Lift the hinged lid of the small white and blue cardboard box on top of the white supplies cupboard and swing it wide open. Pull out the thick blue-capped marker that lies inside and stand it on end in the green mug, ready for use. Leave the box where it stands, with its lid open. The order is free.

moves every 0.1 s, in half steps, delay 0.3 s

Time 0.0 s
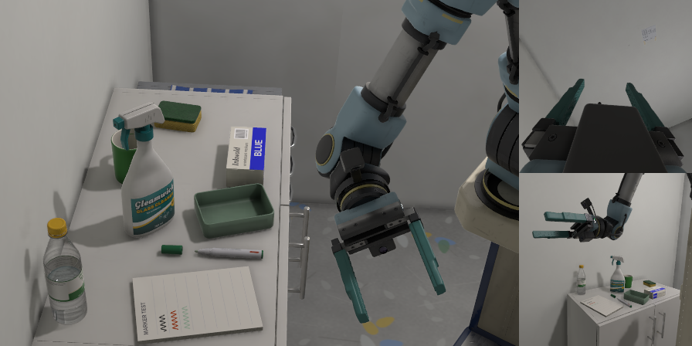C538 R547675415516506402590459512080e581594492

hold
R497504514504500500500
R491510535511500500500
R484518565519500501500
R478528594530500500500
R473534614536500501500
R469536623538498501500
R468540627540498500500
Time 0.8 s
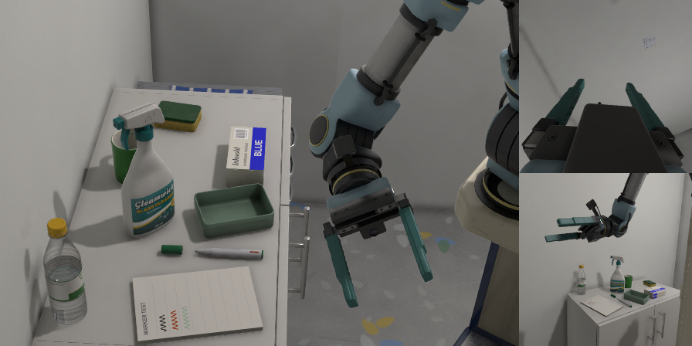C538 R543680429516521403590458506080e583592498

R466542630542500501500
R468542631542500501500
R468540631544498502500
R468542631545498500500
R468542631545500500500
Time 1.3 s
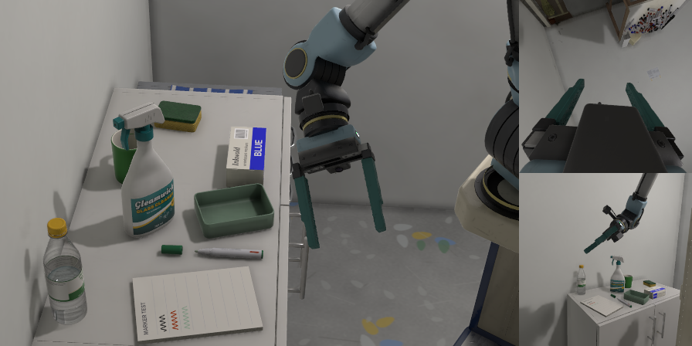C538 R533692467516558420591460489080e585591506

R469544634545500500500
R469544634544498502500e467512490
R468544631546498502500
R468546631547498500500
R469546634547500500500
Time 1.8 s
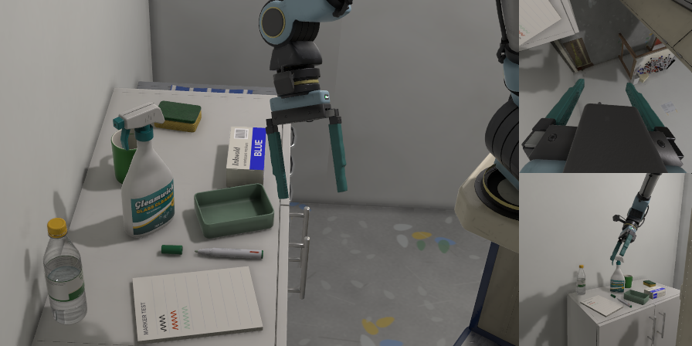C538 R525704504516585450591468474080e579593507

R469548634547500500500
R470548632544498502500
R471550630544498502500
R471552630544498502500
R471556628544498502500
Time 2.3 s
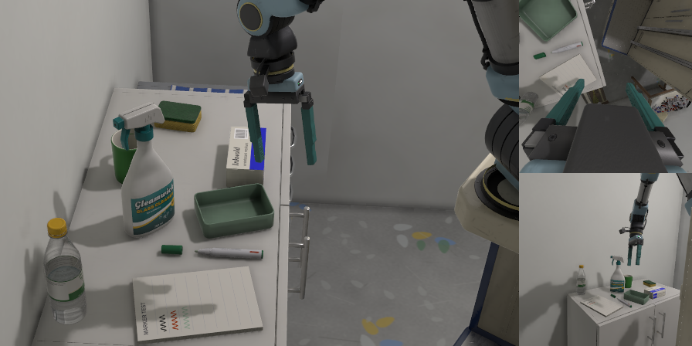C538 R517716537516598485591480465080e565599504

R472558626542498501500
R474560622540500500500
R475564619538500501500
R478570616537498503500
R479574607533498502500
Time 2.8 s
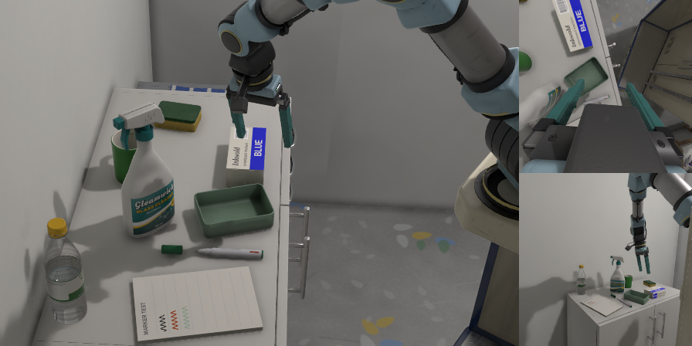C538 R509733575516595527591496460080e544614502

R482576594528498500500
R488566572521498501500
R491550548515498501500
R495530526508500501500
R499512508504500501500
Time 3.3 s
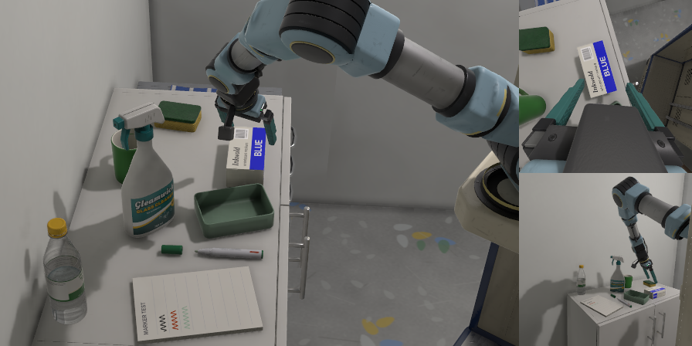C538 R505750599515586549592506461080e525638505

hold
hold
hold
hold
hold
hold
